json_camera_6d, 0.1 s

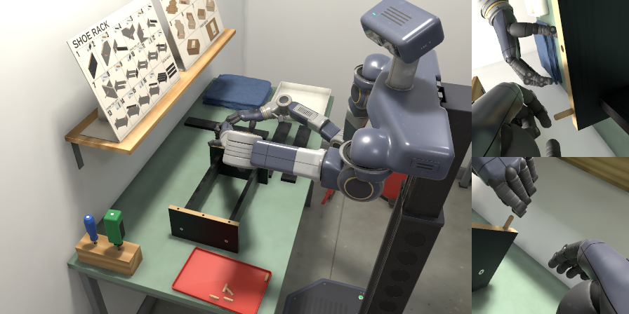R -1 -94 1704, -55 76 34, -81 -40 -43, 80, tips 15 -1 124, 21 94 125, 4 95 125, -13 95 122, -28 96 107. L -89 -66 1576, -75 8 66, -55 48 -69, 7, tips 18 -31 107, 18 -63 108, 7 -43 74, -10 -40 66, -21 -39 60. Base. Camera 1093, 0 -79 -62
{"right": {"position": [-0.001, -0.094, 1.704], "rotation": [0.192, 0.510, -0.838, -0.811, -0.398, -0.428], "gripper": 0.080, "thumb": [0.015, -0.001, 0.124], "index": [0.021, 0.094, 0.125], "middle": [0.004, 0.095, 0.125], "ring": [-0.013, 0.095, 0.122], "little": [-0.028, 0.096, 0.107]}, "left": {"position": [-0.089, -0.066, 1.576], "rotation": [0.371, 0.875, 0.312, -0.549, 0.478, -0.686], "gripper": 0.007, "thumb": [0.018, -0.031, 0.107], "index": [0.018, -0.063, 0.108], "middle": [0.007, -0.043, 0.074], "ring": [-0.010, -0.040, 0.066], "little": [-0.021, -0.039, 0.060]}, "base": [0.000, 0.000, 0.000]}

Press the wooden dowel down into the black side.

{"right": {"position": [-0.001, -0.094, 1.704], "rotation": [0.192, 0.511, -0.838, -0.811, -0.398, -0.429], "gripper": 0.080, "thumb": [0.015, -0.001, 0.124], "index": [0.021, 0.095, 0.125], "middle": [0.004, 0.094, 0.125], "ring": [-0.013, 0.095, 0.122], "little": [-0.027, 0.096, 0.107]}, "left": {"position": [-0.091, -0.064, 1.575], "rotation": [0.400, 0.870, 0.288, -0.551, 0.480, -0.683], "gripper": 0.007, "thumb": [0.017, -0.031, 0.107], "index": [0.018, -0.063, 0.108], "middle": [0.007, -0.043, 0.074], "ring": [-0.010, -0.041, 0.066], "little": [-0.021, -0.039, 0.060]}, "base": [0.000, 0.000, 0.000]}
